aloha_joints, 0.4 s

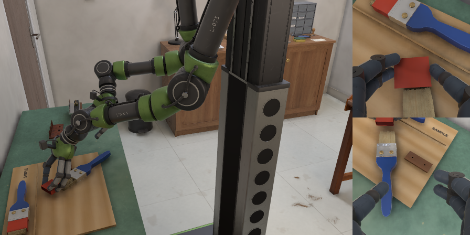R joints 19 -15 99 50 -96 14, 435 -178 115, 62 35 -71, 60 -79 14, 62, tips 0 -40 145, 12 39 146, -12 39 147. L joints -33 12 62 -17 -29 147, 583 7 50, 47 38 -80, 47 -87 -13, 42, tips 0 33 145, 12 -23 146, -12 -29 147. Torso joints 828. Base. Camera 472 885 677, -30 -84 -45, -94 34 -1
[-0.579, 0.210, 1.075, -0.293, -0.509, 2.571, 0.33, 0.000, 0.033, 0.145, 0.012, -0.023, 0.146, -0.012, -0.029, 0.147, 0.333, -0.270, 1.733, 0.864, -1.672, 0.240, 0.49, 0.000, -0.040, 0.145, 0.012, 0.039, 0.146, -0.012, 0.039, 0.147, 0.828, 0.000, 0.000, 0.000]

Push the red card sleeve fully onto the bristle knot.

[-0.587, 0.229, 1.045, -0.360, -0.510, 2.662, 0.22, 0.000, 0.029, 0.145, 0.012, -0.024, 0.146, -0.012, -0.023, 0.146, 0.333, -0.270, 1.733, 0.864, -1.672, 0.239, 0.49, 0.000, -0.040, 0.145, 0.012, 0.039, 0.146, -0.012, 0.039, 0.146, 0.828, 0.000, 0.000, 0.000]
